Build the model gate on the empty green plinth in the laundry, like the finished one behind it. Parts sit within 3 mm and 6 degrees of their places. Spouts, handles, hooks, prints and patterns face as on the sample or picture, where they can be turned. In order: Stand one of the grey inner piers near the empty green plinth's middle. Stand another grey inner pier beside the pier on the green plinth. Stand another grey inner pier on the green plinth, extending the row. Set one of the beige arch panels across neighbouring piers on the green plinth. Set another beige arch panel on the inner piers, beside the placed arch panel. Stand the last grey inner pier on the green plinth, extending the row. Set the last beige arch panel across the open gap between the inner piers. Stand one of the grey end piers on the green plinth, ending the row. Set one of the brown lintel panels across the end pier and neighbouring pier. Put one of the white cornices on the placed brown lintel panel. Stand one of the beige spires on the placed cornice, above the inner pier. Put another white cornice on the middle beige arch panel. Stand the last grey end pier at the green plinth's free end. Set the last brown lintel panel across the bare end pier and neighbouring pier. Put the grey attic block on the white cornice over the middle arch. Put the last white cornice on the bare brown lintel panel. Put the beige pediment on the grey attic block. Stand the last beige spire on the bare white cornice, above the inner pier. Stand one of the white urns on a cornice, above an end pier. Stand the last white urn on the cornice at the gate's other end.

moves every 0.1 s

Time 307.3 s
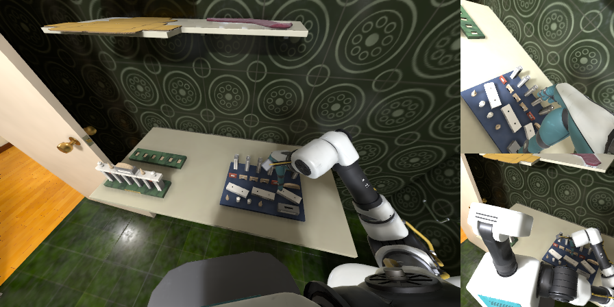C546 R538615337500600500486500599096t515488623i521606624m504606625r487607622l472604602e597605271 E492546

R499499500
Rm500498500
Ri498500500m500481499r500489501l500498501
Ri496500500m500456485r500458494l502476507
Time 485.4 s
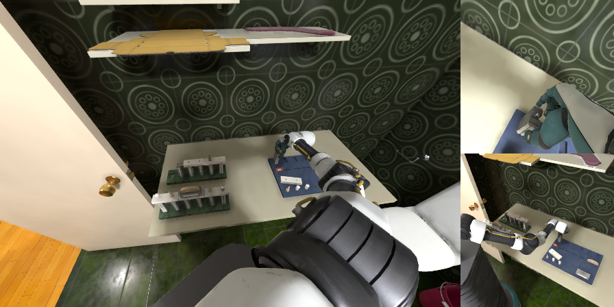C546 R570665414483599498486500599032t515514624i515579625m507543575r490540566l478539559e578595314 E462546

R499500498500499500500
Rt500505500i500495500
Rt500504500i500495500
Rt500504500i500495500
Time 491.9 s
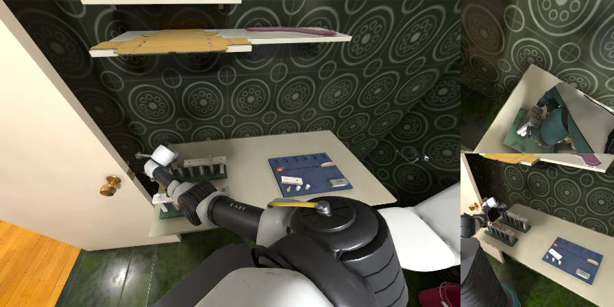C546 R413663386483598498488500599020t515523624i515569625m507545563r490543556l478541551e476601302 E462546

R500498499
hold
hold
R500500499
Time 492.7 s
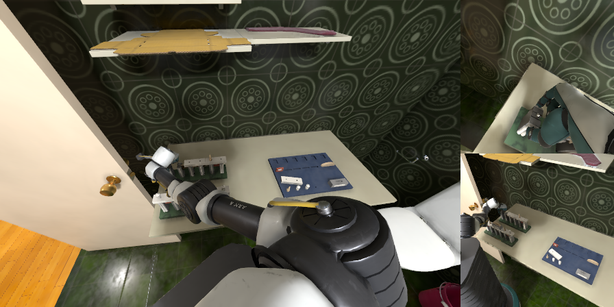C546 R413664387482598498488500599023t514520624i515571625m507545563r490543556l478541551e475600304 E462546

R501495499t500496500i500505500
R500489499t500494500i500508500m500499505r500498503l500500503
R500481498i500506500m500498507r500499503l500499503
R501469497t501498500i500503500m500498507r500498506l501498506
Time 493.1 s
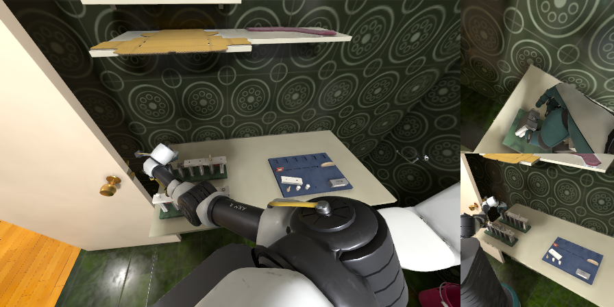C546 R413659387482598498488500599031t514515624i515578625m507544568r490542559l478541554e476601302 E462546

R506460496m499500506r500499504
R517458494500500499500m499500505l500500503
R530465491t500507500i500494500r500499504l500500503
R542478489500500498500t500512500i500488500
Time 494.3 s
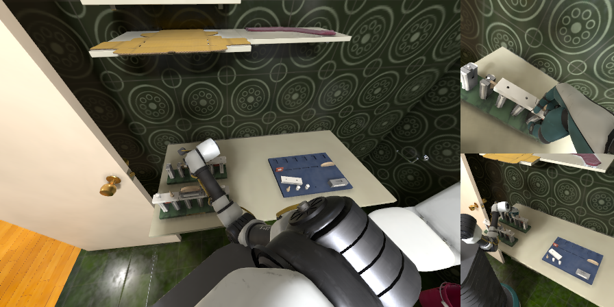C546 R464649380488599499487499599009t515530624i516563625m506543574r490540566l479539560e508628290 E462546

R554507500500500498500t500505499i500495499m500500499l500500499
R554507501500500498500t500497501i499504501m500500501r500500501l500500501
R555507501500500498500
R555507502500500498500
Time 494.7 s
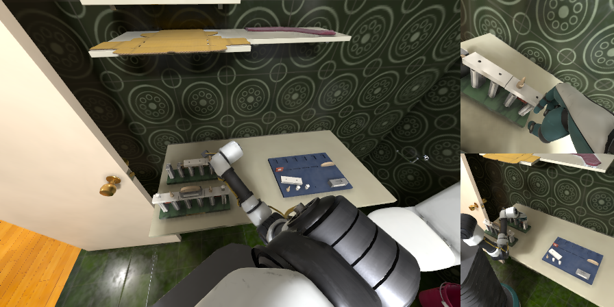C546 R490653381491600499487500599008t515530624i515563625m506543574r490540566l479539560e533630291 E462546

R554507503500500498500i500501500
R554507503500500498500
R554507503l500500499
R554506504500500498500
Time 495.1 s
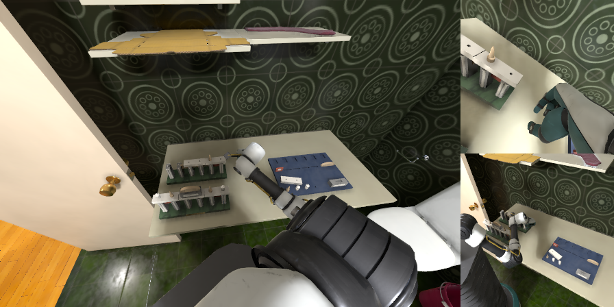C546 R513657382493600499487500599009t515530624i515564625m506543574r490540566l479539560e562622293 E462546

R554507505500500498500
R553507506501500498500
R553507506501500498500
R553507508
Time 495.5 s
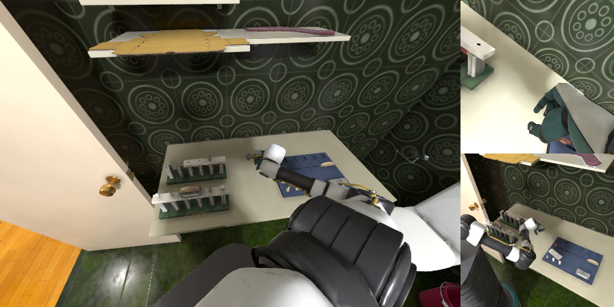C546 R535660385496600500487500599009t515529624i515564625m506543574r490540566l478539559e587600296 E462546

R553507510500500498500
R552507513
R550507515500499498500
R549511517501499498500
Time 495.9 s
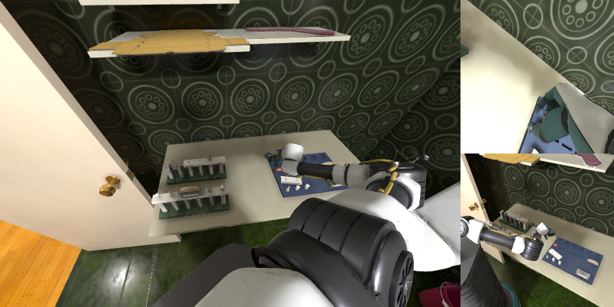C546 R555664390498600499487500599009t515529624i515564625m506543574r490540566l478539559e596579303 E462546

R547516517501500498500
R535523512
R520527507
R507525502500500499500
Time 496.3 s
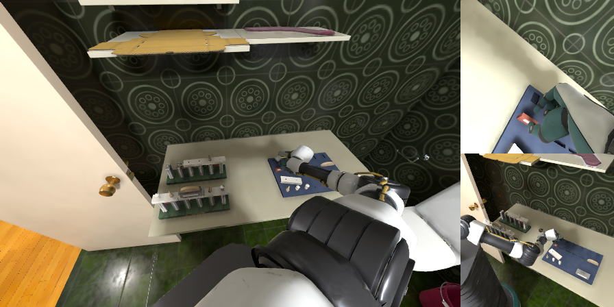C546 R571675396499600500487500599009t515529624i515564625m506543574r490540566l478539559e592590300 E462546

R500519499
R498509499
hold
hold
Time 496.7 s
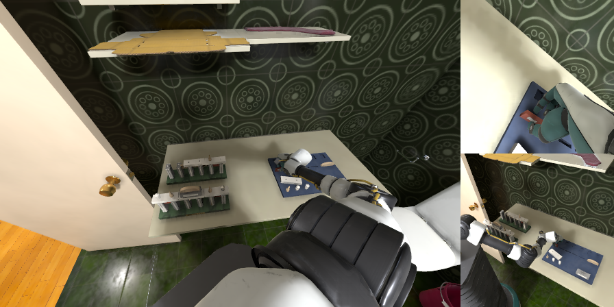C546 R571679396500600500487500599009t515529624i515564625m506543574r490540566l478539559e588597299 E462546

hold
R499499499t500505500i500496500
R498500499
Rt500505500i501496500
Rt500505500i501495500
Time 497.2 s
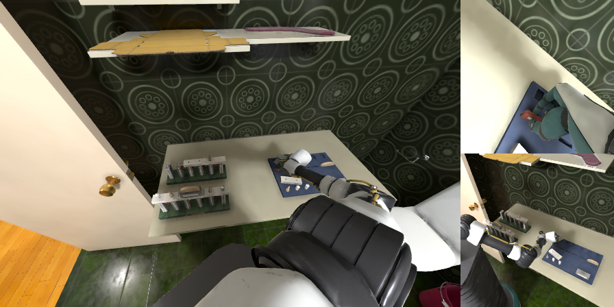C546 R571679396500600500487500599002t515535624i516559625m506543574r490540566l478539559e587598299 E462546

Rt500504500
Rt500505500i500495500
Rt500501500i500499500
Rt500505498i500495498m500500499r500500499
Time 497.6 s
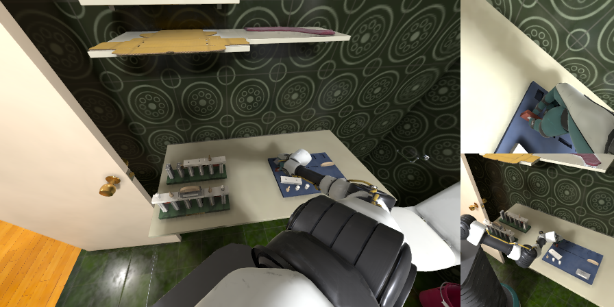C546 R571679396500600500487500599000t515537625i516557626m506543574r490540566l478539559e587598299 E462546

R499494499t501509496i502491496m500500497r500500497l501500497
R499489499t501511496i502489496
R498482498m500500497r500500497
R495478497m500500497r500500497l501500498
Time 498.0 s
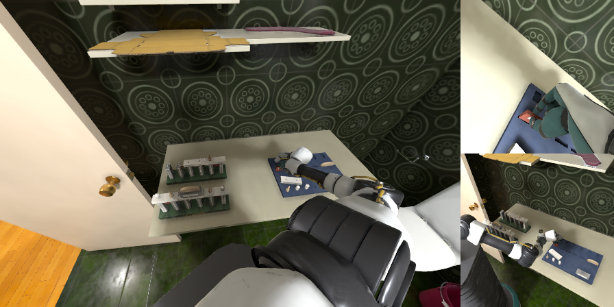C546 R570675395500600500487500599000t515538624i516556625m506543571r490540563l479539556e590594299 E462546

R483473493m500500497r500500497l501500498
R468471487m500500497r500500497l500500498
R456476482m500500497r500500497l500500498
R450482480500501500500
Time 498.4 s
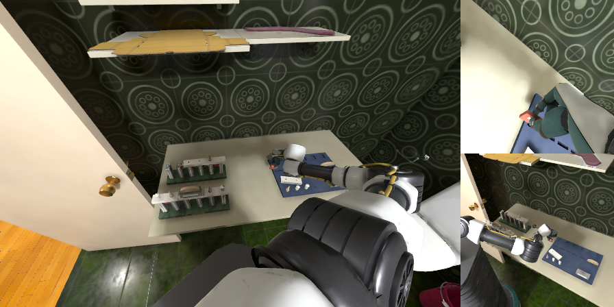C546 R557665390500600500487500599000t515538624i516556625m507544567r490540559l479539554e595581302 E462546

R447486483m500500497r500501498l500501498
R447488486
R446490489500500500500
R446490491501501500500m500501498r500501499l500501499
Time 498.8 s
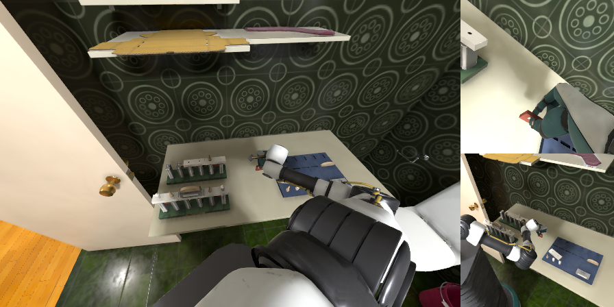C546 R535661385500600501488499599000t515538624i516556625m507544565r490540558l479540552e589598297 E462546

R444490492
R444490493
R444489494r499501499l500501499
R445490495
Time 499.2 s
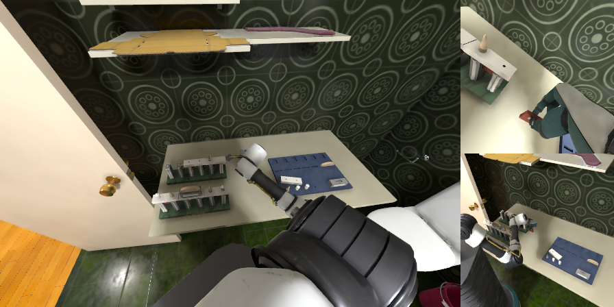C546 R512656382500600502489498599000t515538624i516556625m507545563r490542557l478542551e564621292 E462546

R445490495500501500500
R445490495r500501499
R445490496
R445490496501500500500
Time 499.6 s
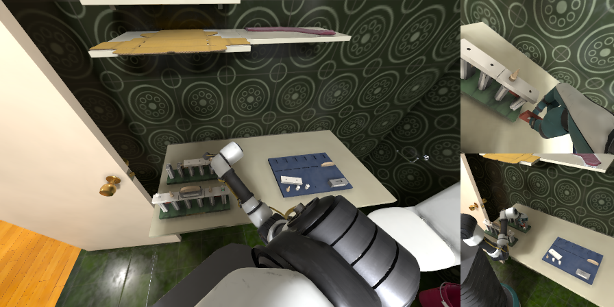C546 R493653381500600501490499599000t515538624i516556625m507545563r490542556l478542551e533630290 E462546

R445490497
R445490497501501500500
R445489498
R446489498
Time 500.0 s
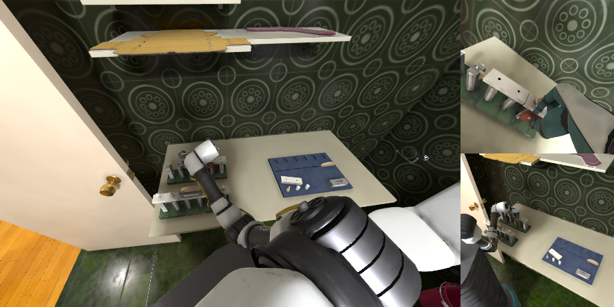C546 R470649381500600502490498600000t515538624i516556625m507545563r490543556l478542551e508628288 E462546

R446489499501501501500
R446489500
R445489502
R446489504
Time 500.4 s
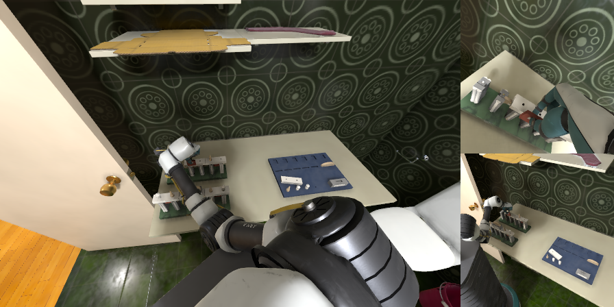C546 R444645382500600503491497600000t515538624i516556625m507545563r490543556l478542551e490620290 E462546

R446490507501501500500
R449493510
R453501510
R462510509
